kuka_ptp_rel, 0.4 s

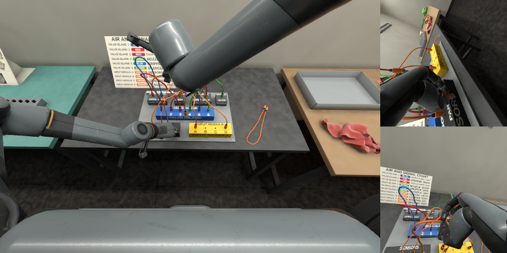R joints 134 39 -120 123 69 -53 150, 536 65 380, 15 31 -94, 91 -42 1, 0, tips 17 35 108, 24 50 109, 6 45 64, -14 42 56. L joints 68 61 -119 105 -35 -20 75, 493 113 74, 50 13 -86, -20 98 3, 4, tips 16 -38 122, 24 -57 125, 6 -61 125, -13 -52 121. Torso joints 774. Base. Head 0 57. Camera 119 0 715, 54 0 -84, 0 -100 0

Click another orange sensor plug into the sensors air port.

R: PTP_REL {A1 2.06, A2 1.72, A3 1.50, A4 1.69, A5 2.77, A6 -1.17, A7 -1.45}
R: GRIP(0.2)
L: PTP_REL {A1 1.56, A2 2.77, A3 -0.06, A4 3.52, A5 -0.39, A6 -0.51, A7 -0.06}
L: GRIP(0.0)
SET_torso({t1 -0.9})
